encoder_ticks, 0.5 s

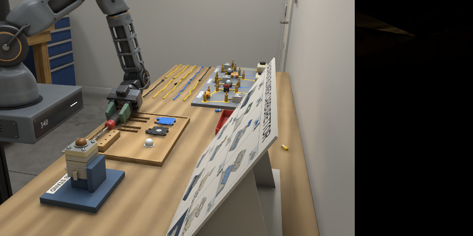R joints -40 50 115 -44 80 -11, 344 69 857, -7 -93 -36, 100 -7 -1, 33. Torso joints 504. Base. Camera 707 -832 1221, -18 92 -36, 98 20 1
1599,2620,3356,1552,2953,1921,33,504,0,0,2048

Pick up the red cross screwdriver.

1603,2556,3383,1556,2976,1918,0,504,0,0,2048
